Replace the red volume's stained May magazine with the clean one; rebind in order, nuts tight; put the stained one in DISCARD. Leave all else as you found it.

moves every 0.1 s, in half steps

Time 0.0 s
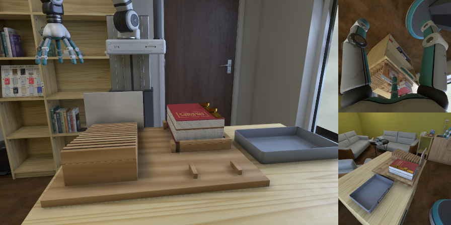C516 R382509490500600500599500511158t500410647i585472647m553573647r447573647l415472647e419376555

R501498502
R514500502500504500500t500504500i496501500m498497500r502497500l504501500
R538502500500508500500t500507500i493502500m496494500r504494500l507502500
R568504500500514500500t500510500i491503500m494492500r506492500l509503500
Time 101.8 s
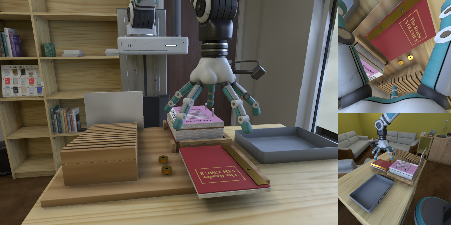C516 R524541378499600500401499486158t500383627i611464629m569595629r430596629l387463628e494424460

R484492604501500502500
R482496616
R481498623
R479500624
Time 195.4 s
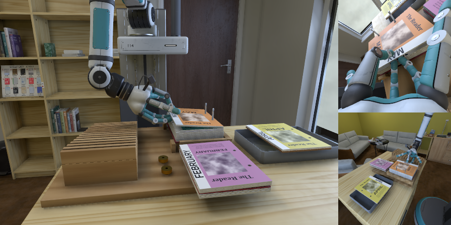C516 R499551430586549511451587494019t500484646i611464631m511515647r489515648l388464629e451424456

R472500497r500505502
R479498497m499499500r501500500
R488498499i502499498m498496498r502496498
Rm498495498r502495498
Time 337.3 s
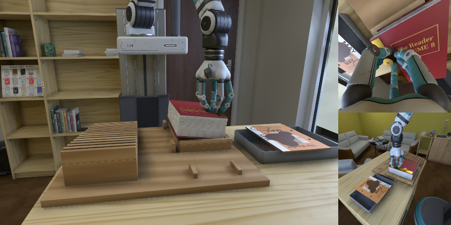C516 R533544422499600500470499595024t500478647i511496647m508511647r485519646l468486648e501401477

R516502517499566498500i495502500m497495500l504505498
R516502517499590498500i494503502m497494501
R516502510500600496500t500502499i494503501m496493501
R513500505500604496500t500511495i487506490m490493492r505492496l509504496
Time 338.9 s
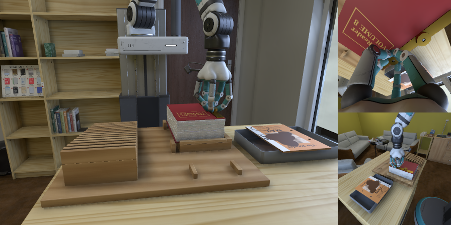C516 R534545425498600500600502504017t500482644i507488648m511497644r497520644l480492643e502401478

Rt500508497i483510489m487493492r504488494l510505495
R503498501t500501499i497502498m498499499r501497499l502501499
Rt500499500i501500500m500501500r499500500l499500500
R505500502r499500500
R505500502t500500499i500500499m499502500r499500500l499500500
R505498502t500500499i500501499r499501500
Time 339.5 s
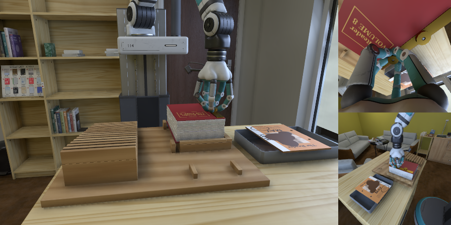C516 R535545425498600500600502504021t500479644i509486649m514498644r496521644l479490644e502402478

R505498502t500498499i503501499m500504499r497504500l496500500
Rt500496501i505502499m500512501r493503501l492500501
R503498501t500496502i509503498m503518501r492501502l490500502
Ri514509498m506521502r493499502
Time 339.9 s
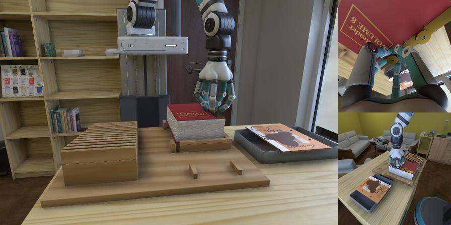C516 R536545425498600500600502504028t500475645i513482647m514508645r490523645l472490645e503402478

Ri517510497m502517501r495498501l497500501
Ri516511498m500508502r497499501l500500501
Ri508506500
Ri500500502m499499501r499500501l501500501
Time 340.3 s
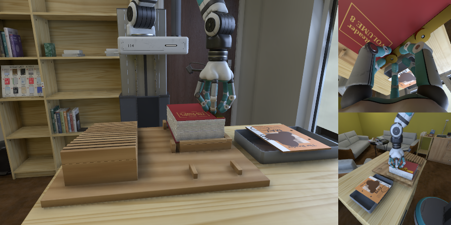C516 R536545425499600500600501503037t500474646i529493644m517522647r486522646l469490646e503402478

Ri503497502m499500500r499499500l500500501
R496498502500492500500t500504500i500498501m498497500r502496500l503501500
R497498503500482500500i497500500m497496500r503495500l504501500
R499498503500484500500t500504500i496501500m497496500l505501500
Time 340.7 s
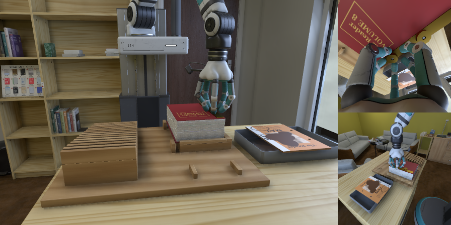C516 R536545425499600500600501510032t500476646i529491646m515520647r486519647l471490647e503401478

Ri496501500m497496500r503496500l504502500
R498500501t500499500i496501500m497496500r503495500l505502500
Ri496501500m497496500r503495500l505502500
R499498503499502498500i496501500m497495500r501499500
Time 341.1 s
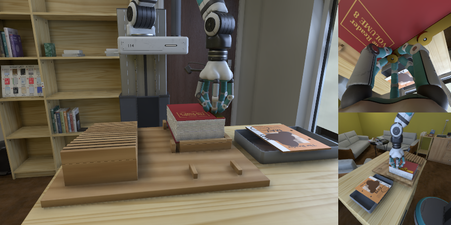C516 R536545424499600500599501513025t500476647i524492646m511516647r489515647l476492647e503402478

R497500503502536499500i496501500m497495500r500500499l505502500
R497500503502580499500i496501500m496495500l500501500
R497500503500602500500i496501500m496495499
R495500504500606500500i496501500m499499499
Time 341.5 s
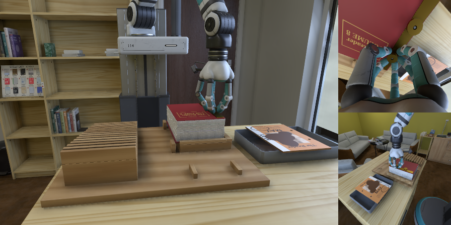C516 R536545424499600500594501465022t500475647i520494646m508511648r489515647l476495647e502402478

R495500504500608500500i496501500
R495500502502608499500i495501500
R495500502502608499500i495502500
R493500503500608500500i495502500
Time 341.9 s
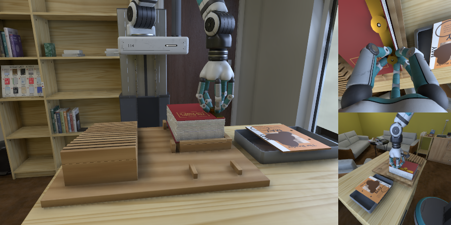C516 R537545424500600501549501413024t500475647i516495647m509511647r493519647l475493648e502402478

R494500505500608500500i495502500
R494500507502608499500i495502500
R493500508503606501500i494502499
R490500507503604501500i497501499m497499499l503499499
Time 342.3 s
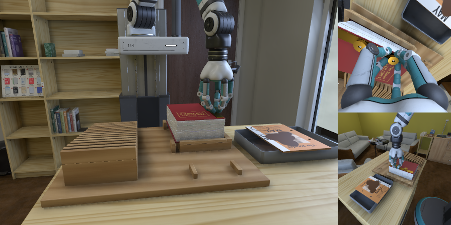C516 R537544424501600500471501404026t500475647i512496648m511511647r495522647l476493647e502401478

R491502509500584500500t500508496i488504492m491491493r500484494l512503494
R492502510500556500500t500514493i480507485m485483486r505476488l520506489
R492500512503540501500t500517491i474509480m482479481r508472483l524508485
R493500514503536501500t500511494i475509481m482481482
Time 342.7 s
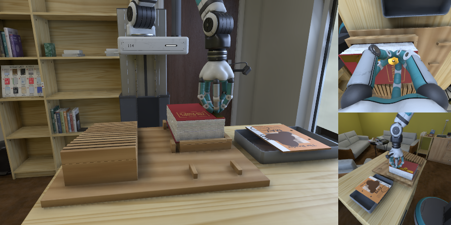C516 R536545423501600499423501436016t500485642i510494647m511508646r499520645l479494646e502401478

R493498514503536501500t500507496i476511481m481483483r505474485
R493498514503536501500r502474487l525505486
R493498514503536501500i477514482r500475488l525503486
R494498516503536501500m479486484r498475488l526500485
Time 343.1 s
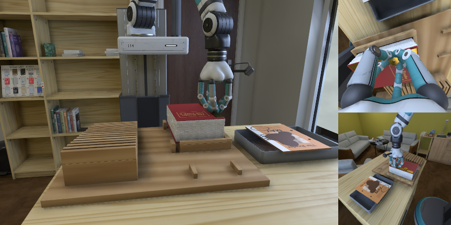C516 R536545423502600499409501458016t500486642i509491646m513505645r504519643l479497645e502401478

R497498503500492500500i478517482m478487485r496475489l526499486
Rt500507496i478514482m480486484r500475487l523503486
R498496505r501476487l524505486
Ri478512483m482485484r502477487l524506486
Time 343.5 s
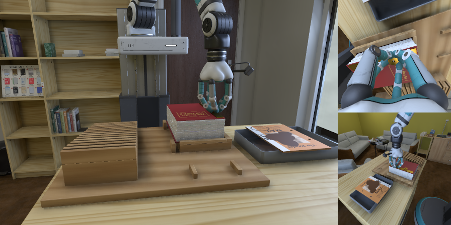C516 R536545423502600499411502454014t500486642i508492646m512505645r503518643l478496645e502402477

hold
Rt500505497i484508489m488489490r503484492l518504491
R497496508t500501499i495503497m496497497r500495498l506501498
R496496511t500499500i501500500m500501500r499500500l500499500
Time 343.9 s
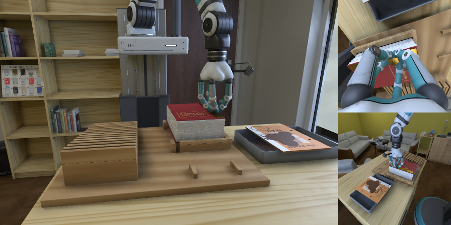C516 R536545423502600499411501455015t500486642i508492646m512505645r504519643l478497646e502402477

R495498513r498500500l499499500
R493498514t500499500i500500499m499500499r498500500
R493498514t500499500i499500499m498500499r497499500l498499500
R493498514t500496500i501499498m498502498r495501500l496499500
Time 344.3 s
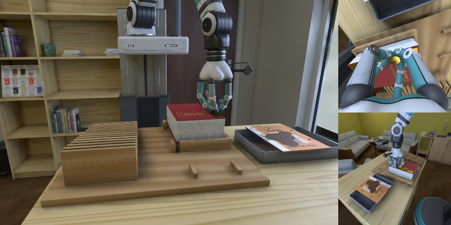C516 R536545424502600499411501454022t500484642i512491647m516507646r505522643l477496646e501401478

Rt500492502i505500499m500507499r488503502l496497501
Rt500491503i510500498m499512499r481501503
R495498509t500493504i513500499m498514500r482501503l499497501
Ri511500499m497512499r485498501l500498500
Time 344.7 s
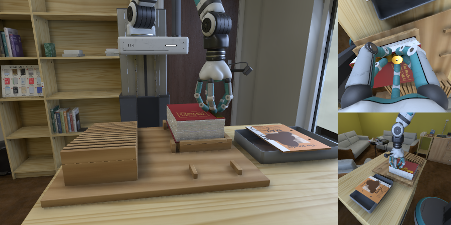C516 R536545425502600499411501454034t500476644i519491646m521515646r491524645l473493646e501401478

Ri505500501m496509499r495498501
Rm497504500r500497500
Ri499501501m498499501
Rm499496501r502499500
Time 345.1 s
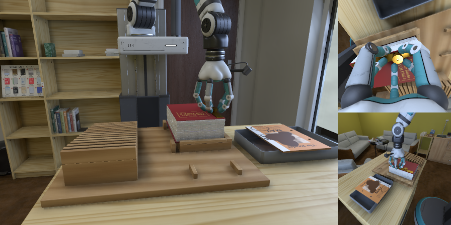C516 R536545425502600500411501455040t500473646i526491646m516526646r484522646l474492646e501401478

R497498497500492500500m500496501
R495496489499478503500
R495496489499456503500
R496498495501432502500l501500500
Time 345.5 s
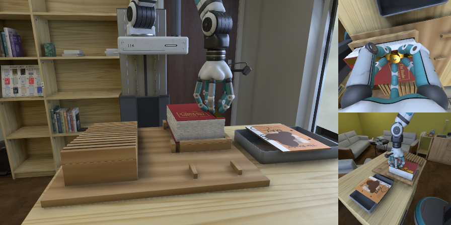C516 R535544424501600499417500444037t500473646i526492646m516522647r485522646l474492646e501401478

R496498502500414500500
R497498503500404500500
R499498503500398500500
R498498501500396500500
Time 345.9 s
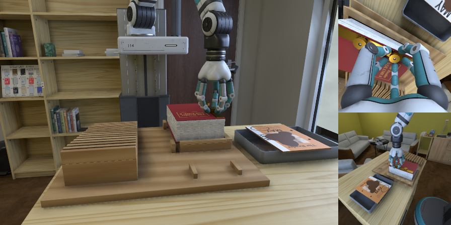C516 R535545423500600500479500402037t500473646i526492646m516522647r485522646l475492646e501402477

R498498501500410500500
R496498502500430500500
R497498503500454500500
hold
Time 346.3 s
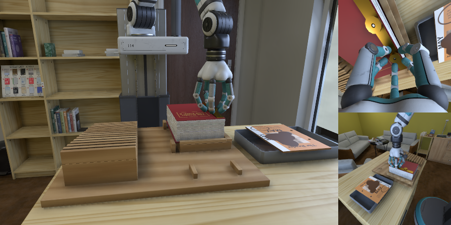C516 R535545423500600500532500405037t500473646i526492646m516522647r485522646l475492646e501402477

hold
R498498501499500498500l499500500
Rt500503500i497501500m498497500r502497500l503501500
Rt500505500i496501500m497496500r502496500l504501500
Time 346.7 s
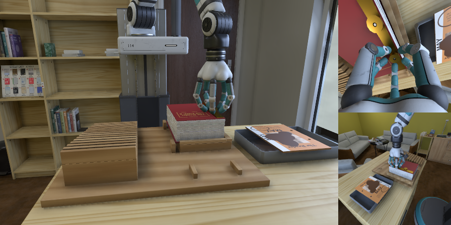C516 R535545423501600500534500406036t500474646i525492647m515521647r485521646l475492646e501402477

Ri495501500m497496500r503496500
Rt500505500i495501500m497496500r503496500l504501500
Rt500505500i495502500m497496500r503496500l504501500
Rt500505500i495502500m497495500r503496500l504501500
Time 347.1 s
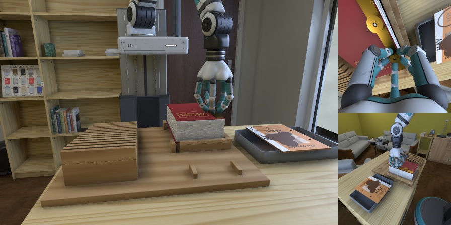C516 R535545423501600500534500406024t500480647i520493647m512517647r488516647l479493646e501401477

Rt500499500i499500500m497495500r503496500l504501500
Ri500500499m500499499r500500499l504502500
Rt500507497i491503496m495493496r505493496l507502497
Rt500516492i480507488m488484488r512484488l517506489
